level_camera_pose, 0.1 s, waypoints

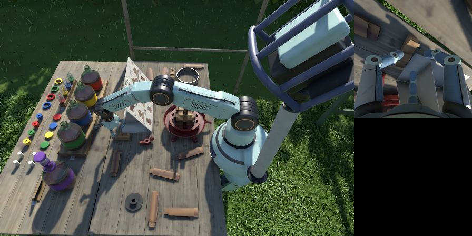R -336 1083 740, 3 99 15, -4 -15 99, 56, tips 0 -32 147, 30 18 146, -36 21 147. Base. Camera 1165, 2 79 61, 100 -3 0
R416771435503599515496485599056t500500500i500500500m500500500 B500500500

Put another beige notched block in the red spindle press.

R416772435503599515496485599056t500496500i501500500m504497500
